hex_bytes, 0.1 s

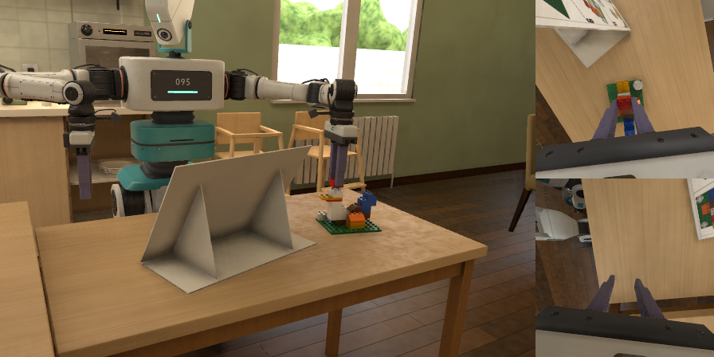R -467 364 1167, 0 100 0, 27 0 -96, 46. L 215 338 1294, 0 100 0, -27 0 96, 30. Base. Camera 482, 1 26 97, 100 -4 0

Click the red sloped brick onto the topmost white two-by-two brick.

800800800800800800A337FF80081E800800800FFF800800800
